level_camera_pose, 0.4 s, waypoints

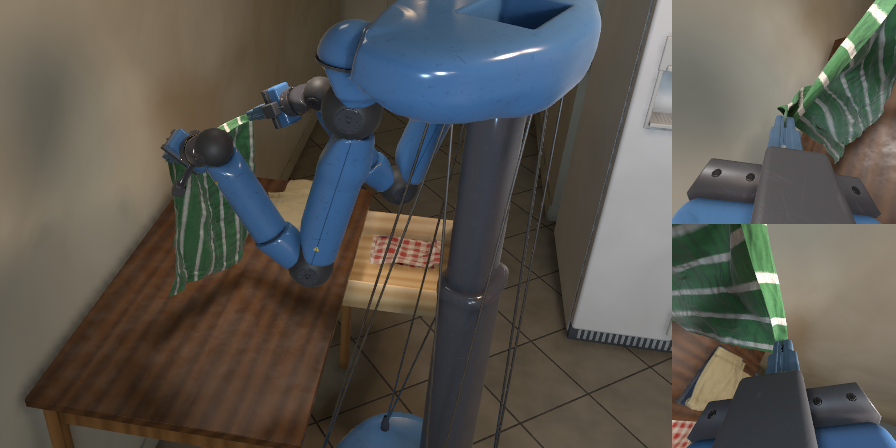R -180 743 1655, -72 47 50, -39 -88 27, 2. L -340 743 1429, -54 45 71, 70 70 9, 2. Base. Camera 2041, 1 54 84, 100 -3 0
R455686664428547550461412527002 L415686607446545571570570509002 B500500500

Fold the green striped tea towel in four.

R455686664428547551461412527001 L414686607445545571570571510001
